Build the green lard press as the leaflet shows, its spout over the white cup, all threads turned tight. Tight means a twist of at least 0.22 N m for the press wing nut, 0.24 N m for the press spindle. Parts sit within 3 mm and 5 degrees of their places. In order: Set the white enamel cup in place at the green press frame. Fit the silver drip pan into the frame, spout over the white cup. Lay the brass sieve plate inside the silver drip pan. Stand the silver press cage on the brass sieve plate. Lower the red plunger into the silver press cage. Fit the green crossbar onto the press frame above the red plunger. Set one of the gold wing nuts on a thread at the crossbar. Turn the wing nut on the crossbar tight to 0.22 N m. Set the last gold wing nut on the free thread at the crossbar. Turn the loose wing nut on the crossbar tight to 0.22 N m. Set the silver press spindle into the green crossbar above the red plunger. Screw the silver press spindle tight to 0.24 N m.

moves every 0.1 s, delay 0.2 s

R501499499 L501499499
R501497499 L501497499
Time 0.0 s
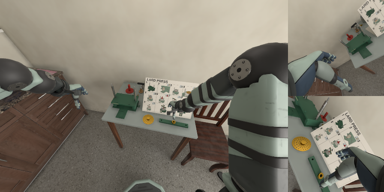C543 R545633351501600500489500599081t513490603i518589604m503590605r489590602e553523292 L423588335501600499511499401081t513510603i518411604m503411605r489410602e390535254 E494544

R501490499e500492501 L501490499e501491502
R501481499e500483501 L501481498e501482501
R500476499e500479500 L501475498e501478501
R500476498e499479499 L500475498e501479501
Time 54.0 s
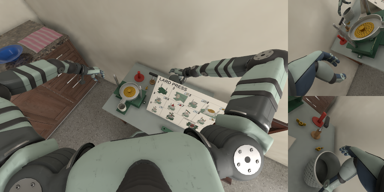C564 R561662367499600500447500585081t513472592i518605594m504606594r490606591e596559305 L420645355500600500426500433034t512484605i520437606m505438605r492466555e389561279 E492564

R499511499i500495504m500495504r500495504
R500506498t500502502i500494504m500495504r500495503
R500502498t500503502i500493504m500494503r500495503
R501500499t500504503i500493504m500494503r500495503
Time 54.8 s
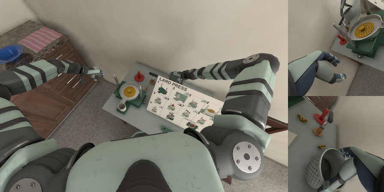C564 R561669368499600501447499585081t513476596i518597600m504595603r490596599e594565307 L420645355500600500426500433034t512484605i520437606m505438605r492466555e389561279 E492564

Rt500511505
Rm500499500r500499500
Ri499493503m500497500
Rt499505502i499491504m500496501r500498501
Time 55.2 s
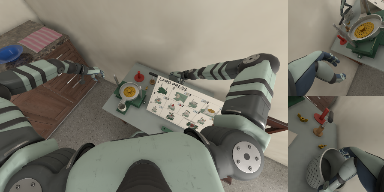C564 R562669368499600500447499585081t513480598i518596601m504595602r489592601e594565307 L420645355500600500426500433034t512484605i520437606m505438605r492466555e389561280 E492564

hold
Rt498506502i499488504m500495501r500497501
Rt498507503i499487505r501496501
Rt498509503
R499499499
R499492499t498511504i500486505m500495501
R499483499
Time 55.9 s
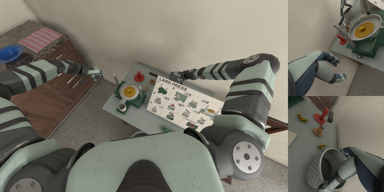C564 R561669368499600501447499585081t513481599i518596601m503594602r489592601e594565307 L420645355500600500426500433034t512484605i520437606m505438605r492466555e389561280 E492564

R497468501t498512504i499485505m500494502r501496501
R494456501t499514504m500494501
R487448502
R479447505t499516505i499484505m501493501r501495501
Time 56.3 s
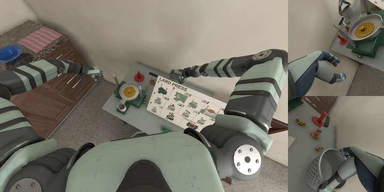C564 R561659367499600500447499585081t513481599i519595601m503594603r489592601e595560305 L420645355500600500426500433034t512484605i520437606m505438605r492466555e389561279 E492564

R467450509e484473501
R459459512t498517505i498482505m501492501e477480507
R452470514t498519505
R447478516
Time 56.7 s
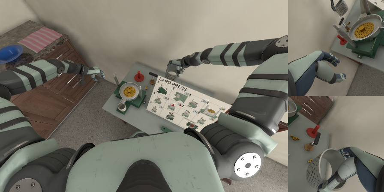C564 R552641370499600500447499585081t514481599i519595601m503594602r489591601e593546303 L420645355500600500426500433034t512484605i520437606m505438605r492466555e389561280 E492564

R443485513t498521506i498482505m500492502
R441489509 L500499498
R441490501
R443489493
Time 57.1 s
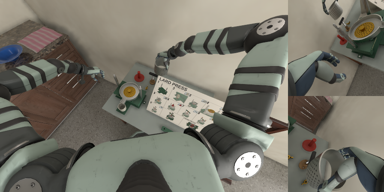C564 R530631377499600500447500585081t513481599i518595601m503594602r489591601e578540308 L420645355500600500426500433034t512484605i520437606m505438605r492466555e389561279 E492564

R445489483e465495505
R448489474e468494502
R453490465
R458490459
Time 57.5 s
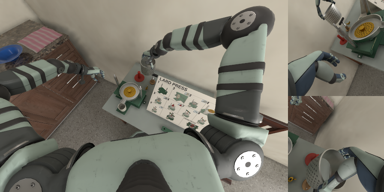C564 R502627373499600500447500585081t513481599i518594602m503594603r489591601e561538312 L420645355500600500426500433034t512484605i520437606m505438605r492466555e389561279 E492564

R462493455
R465499453
R469508457r501494502
R473516464
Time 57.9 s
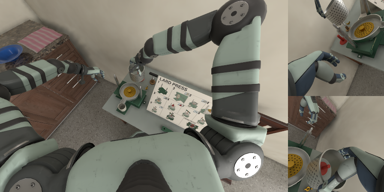C564 R485624358499600500447499585081t513481599i518594602m503594603r489591601e549533310 L420645355500600500426500433034t512484605i520437606m505438605r492466555e389561279 E492564

R480526473
R487533480t498520506m501492501r502494502
R493533488
R498528494500500500500
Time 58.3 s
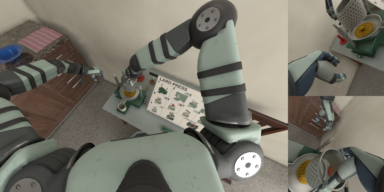C564 R472633342499600500447499585081t513481599i518594602m503594603r489591601e537534309 L421645355500600500426500433034t512484605i520437606m505438605r492466555e390561280 E492564

R501520497r501492502
R501513498
R501506498e499510504
R501502499
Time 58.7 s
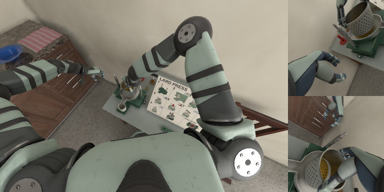C564 R471644339499600500447500585081t513480599i518594602m504593603r489591602e531542312 L421645355500600500426500433034t512484605i520437606m505438605r492466555e389561279 E492564

hold
hold
hold
hold
hold
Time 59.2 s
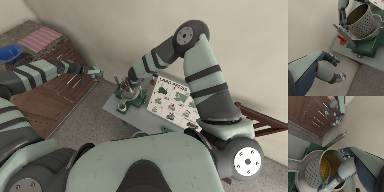C564 R471646339499600500447500585081t513480599i518594602m504593603r489590602e531545313 L421645355500600500426500433034t512484605i520437606m505438605r492466555e389561279 E492564

R503498499
hold
Rt498520505r502492502
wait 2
R500499499
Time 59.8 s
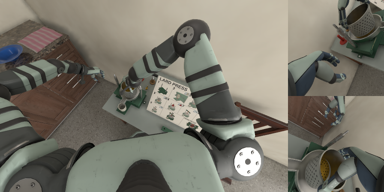C564 R471646340499600500447500585081t513481599i518594602m504593603r489591602e531544313 L421645355500600500426500433034t512484605i520437606m505438605r492466555e389561279 E492564

R499500500501500500500
R499502500
R500503499
R500503498500500501500
R501503498
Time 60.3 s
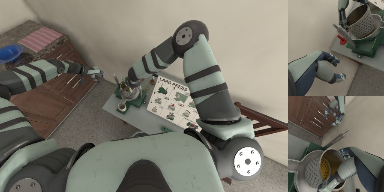C564 R471646340499600501447499585081t514481599i518594602m504593603r489591602e530545313 L421645355500600500426500433034t512484605i520437606m505438605r492466555e389561279 E492564

R502502499
R502502499t497517504m501491501r502491502
R501501499
hold
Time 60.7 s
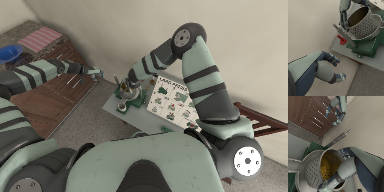C564 R470648340499600501447499585081t514481599i518594602m504593603r489591602e530547313 L421645355500600500426500433034t512484605i520437606m505438605r492466555e389561279 E492564

hold
R501501499t498514504i498486504m500493501r502493502
Rt499504502i499495502m500498501r501498501
Rt500499500i500500501m500501500r500501500
Ri500501500
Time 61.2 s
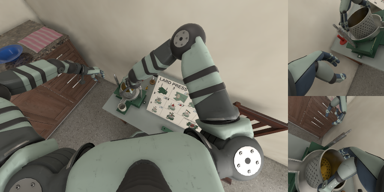C564 R470649340498600501447498585081t514482599i518595601m504594603r489591602e530547314 L420645355500600500426500433034t512484605i520437606m505438605r492466555e389561280 E492564

R502500499t499500499m500500499r500500499
R502497499t498500499i500499500m500501499r500500499
R501489499t500498498i500500499m500503498r500503498
R501478499t499494495i500508493m500508494r501508495
R505464499t498493495i500508494r501512492
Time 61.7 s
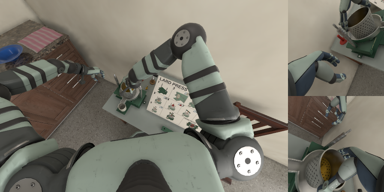C564 R470648340499600501447499585081t514479598i518598600m504596602r489593601e530547313 L421645355500600500426500433034t512484605i520437606m505438605r492466555e389561279 E492564

R510453499t499497498i499505496r500508494
R522449499t500501500r500505496
R535450499
R546456500e552472485
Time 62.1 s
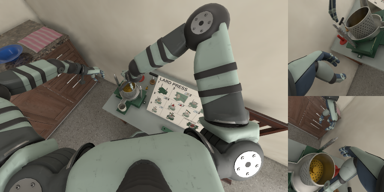C564 R473631340499600501447498585081t512473594i518604595m504603596r490603594e535536310 L421645355500600500426500433034t512484605i520437606m505438605r492466555e390561279 E492564

R554463501499500499500e559480484
R560472501
R563477501
R562481500
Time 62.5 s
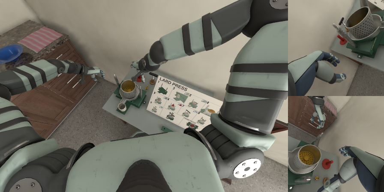C564 R494614341499600501447499585081t513475594i517604595m504604596r490604593e556523303 L421645355500600500426500433034t512484605i520437606m505438605r492466555e389561279 E492564

R563483500
R561484501
R555485501e548515471
R547488500e538516475
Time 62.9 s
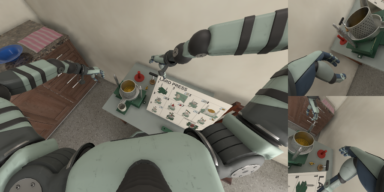C564 R520605341499600500447499585081t513475594i517604595m504604596r490604593e584522291 L420645355500600500426500433034t512484605i520437606m505438605r492466555e389561279 E492564

R539490500e528514479
R528492500e519512486
R519494500500500499500e513512493
R510497500e507508498
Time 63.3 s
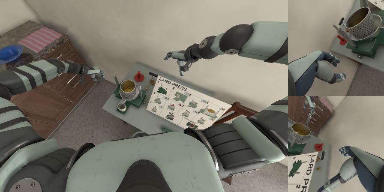C564 R539601342499600500447499585081t513475594i517604595m504604596r490604593e602529278 L420645355500600500426500433034t512484605i520437606m505438605r492466555e389561280 E492564

hold
R500499499
hold
hold
